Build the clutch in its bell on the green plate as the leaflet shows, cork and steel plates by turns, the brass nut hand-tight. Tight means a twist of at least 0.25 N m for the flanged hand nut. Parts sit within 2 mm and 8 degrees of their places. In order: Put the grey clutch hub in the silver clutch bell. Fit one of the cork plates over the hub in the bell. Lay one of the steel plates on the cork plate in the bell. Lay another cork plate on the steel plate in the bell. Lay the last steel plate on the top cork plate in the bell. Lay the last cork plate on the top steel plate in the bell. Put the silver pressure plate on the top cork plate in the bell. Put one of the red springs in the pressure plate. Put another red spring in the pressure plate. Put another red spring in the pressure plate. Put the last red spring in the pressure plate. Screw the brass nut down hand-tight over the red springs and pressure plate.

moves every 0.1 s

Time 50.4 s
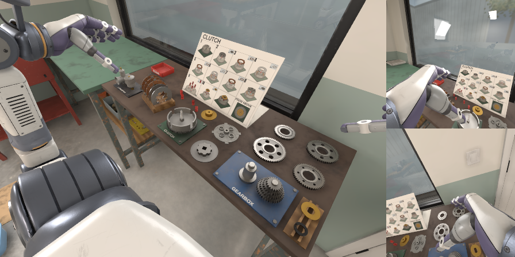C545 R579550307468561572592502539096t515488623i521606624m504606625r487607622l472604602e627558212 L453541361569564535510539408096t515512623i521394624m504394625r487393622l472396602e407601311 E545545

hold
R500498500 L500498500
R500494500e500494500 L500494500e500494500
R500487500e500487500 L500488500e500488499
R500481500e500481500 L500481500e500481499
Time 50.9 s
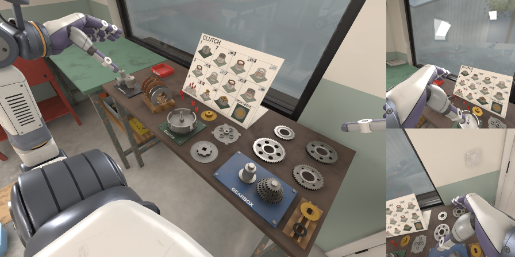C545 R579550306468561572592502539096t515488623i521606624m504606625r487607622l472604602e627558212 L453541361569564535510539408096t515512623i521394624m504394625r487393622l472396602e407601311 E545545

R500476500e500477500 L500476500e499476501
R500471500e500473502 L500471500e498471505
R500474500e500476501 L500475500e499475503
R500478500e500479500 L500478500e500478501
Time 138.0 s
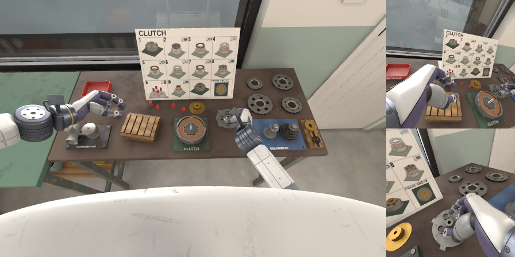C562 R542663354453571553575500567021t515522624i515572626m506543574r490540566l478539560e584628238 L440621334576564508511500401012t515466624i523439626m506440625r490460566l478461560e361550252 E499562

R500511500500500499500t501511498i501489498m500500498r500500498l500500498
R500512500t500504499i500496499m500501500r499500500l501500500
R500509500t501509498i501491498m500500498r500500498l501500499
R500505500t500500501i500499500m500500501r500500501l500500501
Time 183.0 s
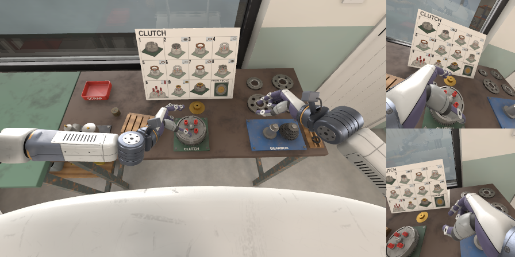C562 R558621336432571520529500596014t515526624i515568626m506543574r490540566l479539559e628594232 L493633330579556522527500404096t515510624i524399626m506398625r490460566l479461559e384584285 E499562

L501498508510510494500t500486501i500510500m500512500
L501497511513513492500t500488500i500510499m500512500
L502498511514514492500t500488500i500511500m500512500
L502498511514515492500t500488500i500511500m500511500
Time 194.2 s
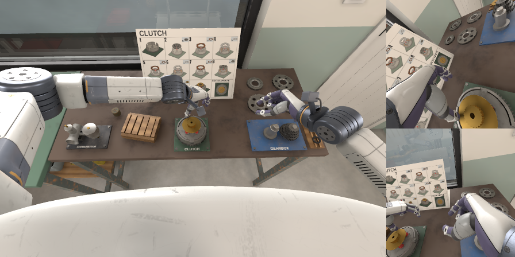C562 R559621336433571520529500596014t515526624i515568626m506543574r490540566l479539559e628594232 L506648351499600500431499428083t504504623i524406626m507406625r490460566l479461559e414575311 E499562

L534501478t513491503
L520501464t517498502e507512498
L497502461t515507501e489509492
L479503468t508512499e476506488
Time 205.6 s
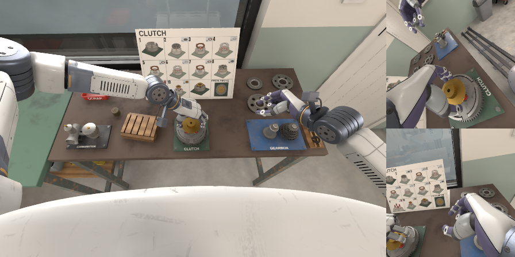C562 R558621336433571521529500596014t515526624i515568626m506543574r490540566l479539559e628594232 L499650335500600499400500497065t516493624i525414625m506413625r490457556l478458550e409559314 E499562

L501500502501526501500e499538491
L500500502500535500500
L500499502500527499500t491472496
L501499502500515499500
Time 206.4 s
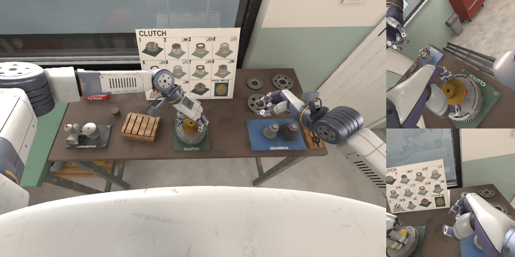C562 R559621336433571521529500596014t515526624i515568626m506543574r490540566l479539559e628594232 L499650335500600499406500533065t513493624i525414625m507413625r490457556l478458550e411571312 E499562

Lt496473496m501514498
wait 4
Lt497472496i497512499m500513498
hold
Lt498472496
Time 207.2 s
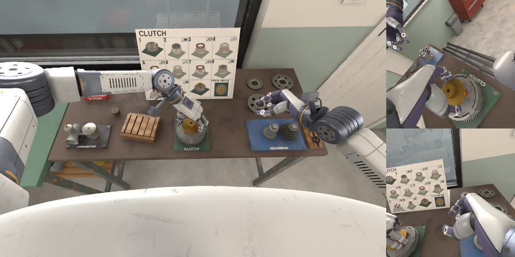C562 R559621336433571521529500596014t515526624i515568626m506543574r490540566l479539559e628594232 L499650335500600499406500534065t513493624i525414625m508413625r490457556l478458550e411571312 E499562

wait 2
Lt499472497
L502500503501506500500
L501500503501525500500
L501500502500538500500
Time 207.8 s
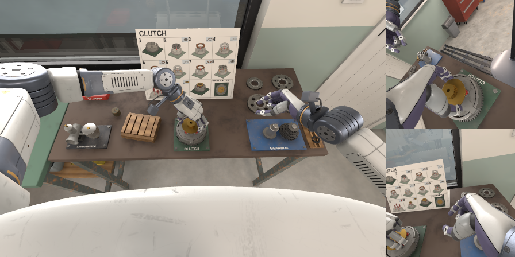C562 R559621336433571521529500596014t515526624i515568626m506543574r490540566l479539559e628594232 L499650335500600500411500545065t517493624i524414625m507413625r490457556l478458550e414572313 E499562

L502500502500530500500
hold
L501499501500504500500t489472496
hold
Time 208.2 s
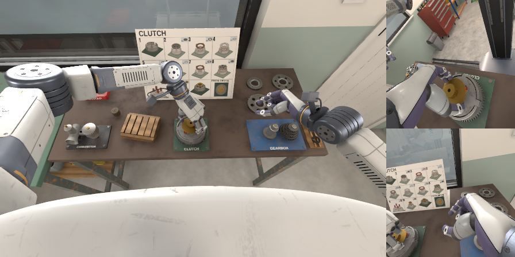C562 R558621336433571520529500596014t515526624i515568626m506543574r490540566l479539559e628594232 L499650335500600500424501565065t522494625i523414625m507413625r490457556l478458550e419574314 E499562

Lt486472496
Lt494475498i500511500m501512499
Lt494489499i500505500m500505499
Lt500501500i500499500m500499500
Lt499503500i500498500m500497500
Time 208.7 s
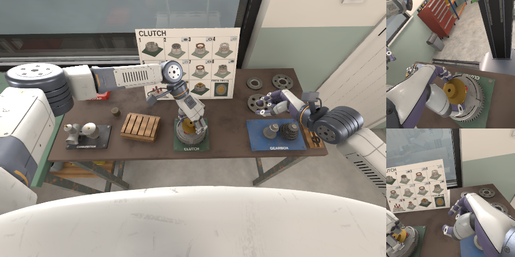C562 R559621336433571520529500596014t515526624i515568626m506543574r490540566l479539559e628594232 L500650335501600499425501566069t523496624i524412625m506412625r490457556l478458550e419574314 E499562

Lt499504500i500496500m500495500
Lt496506500i500493500m500493500r500501502l500501501
Lt494505500m500496500r500502506l501502505
Lt495502500i500497500r500501504l500502504
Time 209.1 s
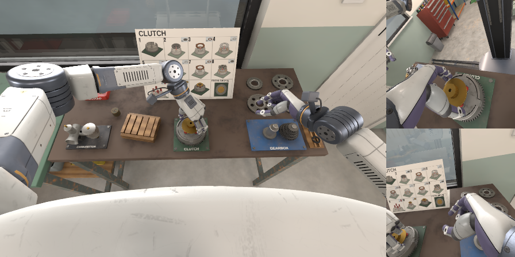C562 R558621336432571520529500596014t515526624i515568626m506543574r490540566l479539559e628594232 L500650335500600500425501567081t518502624i524406625m506406625r490459560l478460554e420574314 E499562

Lt497499500r500503504l500500504
Lt498499500r500502504l500501504
Ll501501504
hold
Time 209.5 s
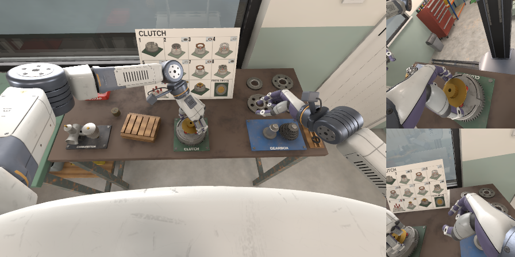C562 R558621336433571520529500596014t515526624i515568626m506543574r490540566l479539559e628594232 L500650335500600500425501567081t515501624i524405625m506406625r490461564l479461559e420574314 E499562

Lr500500502l501500502
Lr500499501
L500497500r500499501
L499486500
L496475500500498500500e490484502
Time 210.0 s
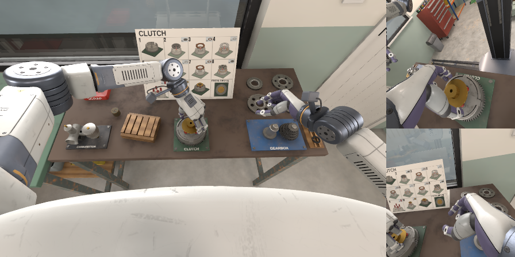C562 R558621336432571520529500596014t515526624i515568626m506543574r490540566l479539559e628594232 L499646335500600500425500566081t515501624i524405625m506406625r490460566l479461560e419573314 E499562

L488469499498493499500e477481497
L479470497495487497500e467485491
L472475496493483496500
L469481496493482495500
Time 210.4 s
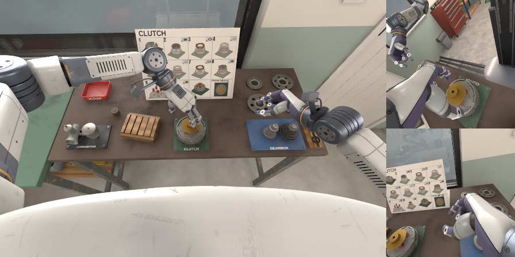C562 R558621336432571520529500596014t515526624i515568626m506543574r490540566l479539559e628594232 L493636334504600495417506555081t515501624i524405625m506406625r490460566l479461560e407567311 E499562

L469484496493481495500
L470485496493481496500
L470485497493481496500e463492474
L470485496493481496500
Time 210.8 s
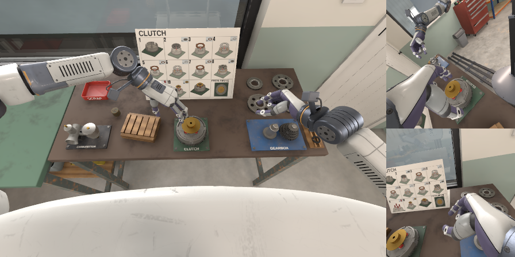C562 R558621336432571520529500596014t515526624i515568626m506543574r490540566l479539559e628594232 L479629333513598487405516527081t515501624i524405625m506406625r490460566l479461560e391565301 E499562

L470485496493481495500
L469485496493481495500
L468485496493482495500
L469485496493482496500
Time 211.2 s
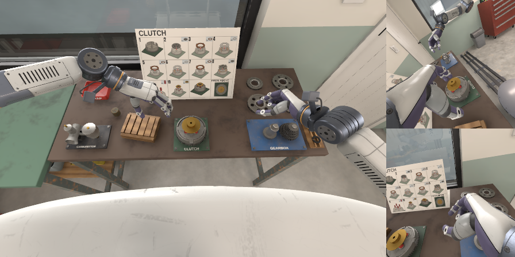C562 R559621336432571520529500596014t515526624i515568626m506543574r490540566l479539559e628594232 L469624331522596483403523504081t515501624i524405625m506406625r490460566l479461560e379563289 E499562

L470485495493482496500
L475487496494484496500e480489471
L485493498497490498500e488492482
L494498500
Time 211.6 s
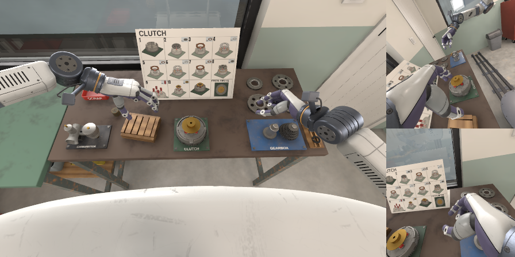C562 R559621336433571521529500596014t515526624i515568626m506543574r490540566l479539559e628594232 L460619330531593482406527481081t515501624i524405625m506406625r490460566l479461560e371560278 E499562

L500500500
hold
hold
hold
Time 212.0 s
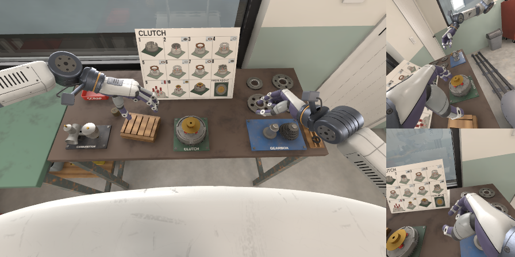C562 R558621336432571520529500596014t515526624i515568626m506543574r490540566l479539559e628594232 L459619329531593482406527481081t515501624i524405625m506406625r490460566l479461560e370559277 E499562

hold
hold
hold
hold
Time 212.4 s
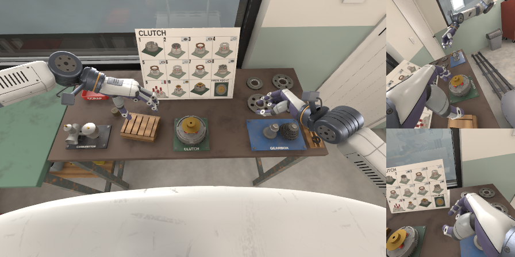C562 R558621336433571520529500596014t515526624i515568626m506543574r490540566l479539559e628594232 L459619329531593482406527481081t515501624i524405625m506406625r490460566l479461560e370559277 E499562

hold
hold
hold
hold
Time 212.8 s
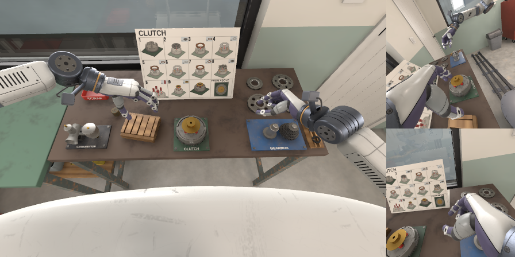C562 R558621336433571520529500596014t515526624i515568626m506543574r490540566l479539559e628594232 L459619329530593482406527481081t515501624i524405625m506406625r490460566l479461560e371559277 E499562

done
